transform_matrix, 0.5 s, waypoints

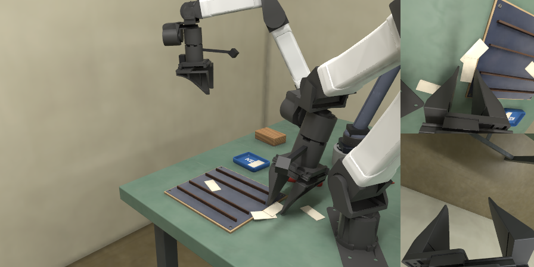R 399 -296 915, -4 1 -100, 3 100 0, 75. L 194 230 816, 27 5 -96, 80 -56 20, 29. Camera 238 858 1212, 16 -92 -37, -99 -16 -2
right matrix: -0.999 0.031 -0.043 0.399 0.031 1.000 0.005 -0.296 0.043 0.004 -0.999 0.915; gripper: 0.075
left matrix: 0.531 0.802 0.274 0.194 0.824 -0.564 0.054 0.230 0.198 0.197 -0.960 0.816; gripper: 0.029

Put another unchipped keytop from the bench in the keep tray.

left matrix: 0.534 0.802 0.269 0.193 0.822 -0.567 0.059 0.231 0.200 0.190 -0.961 0.816; gripper: 0.024
